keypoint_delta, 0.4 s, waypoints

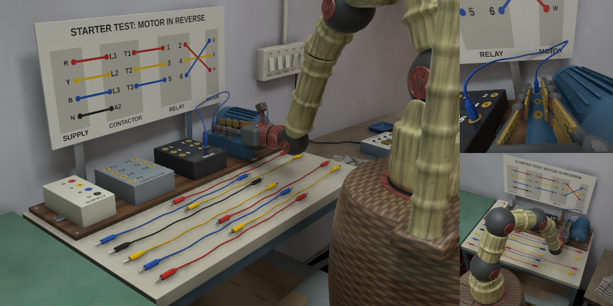R -29 468 1460, -72 8 69, 69 0 72, 20. Base. Camera 561, 0 35 93, 100 1 0

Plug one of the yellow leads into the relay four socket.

R559438452484532464464514465 B500500500
